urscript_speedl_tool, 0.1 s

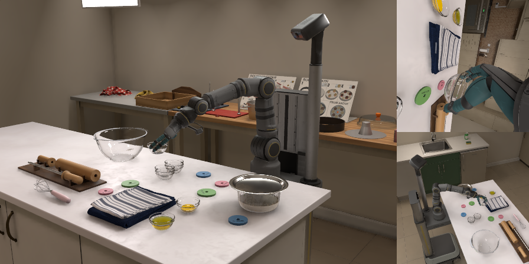R -159 449 1621, -68 70 21, -31 -1 -95, 71, tips 16 -2 105, 19 80 105, 2 82 105. Base. Camera 614, 0 24 97, 100 2 0

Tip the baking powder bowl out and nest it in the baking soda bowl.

speedl(in_tool([-0.130, -0.126, 0.084, 0.29, 0.40, 0.53]), a=5)
rq_move(79)
set_thumb([0.000, 0.000, 0.000])
set_index([0.000, 0.000, 0.000])
set_middle([0.000, 0.000, 0.000])
set_base([0.000, 0.000, 0.00])
